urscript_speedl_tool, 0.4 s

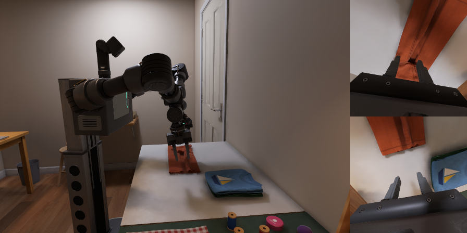R 27 352 858, 14 99 -1, 99 -14 4, 44. L 51 352 1123, 14 99 2, -97 14 -22, 44. Base. Camera 468, 0 18 98, 100 2 0

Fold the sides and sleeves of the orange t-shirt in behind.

speedl(in_tool([0.019, -0.058, -0.007, 0.01, 0.01, -0.62]), a=5) # right
rq_move(154) # right
speedl(in_tool([0.083, -0.043, 0.006, -0.08, -0.02, -0.63]), a=5) # left
rq_move(153) # left
set_base([0.000, 0.000, 0.000])
